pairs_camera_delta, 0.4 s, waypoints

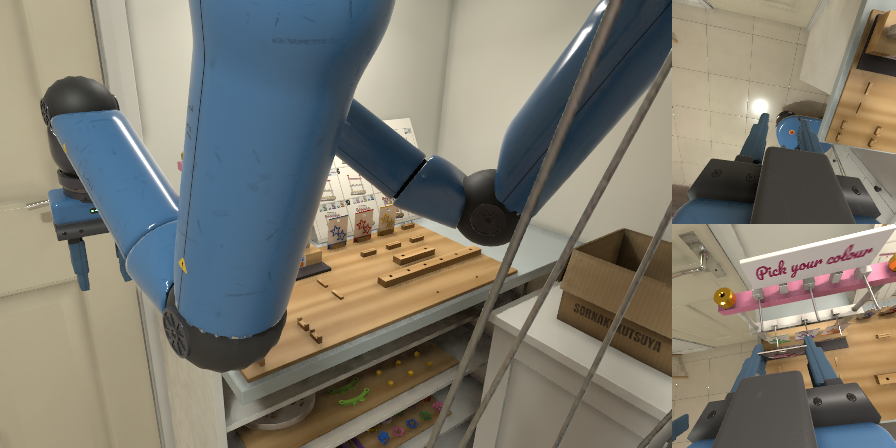R -155 -90 803, -39 47 79, 83 -20 53, 55. L -315 68 628, -10 89 45, 82 -17 54, 42. Base. Camera 483, 2 -93 -37

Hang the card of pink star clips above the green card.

R: position x=-27 y=-3 z=-1 rotation rx=-0.1 ry=-0.2 rz=+0.1 grip=-10 | L: position x=+0 y=+0 z=+0 | base forward=+0 left=+0 turn_left=+0.0
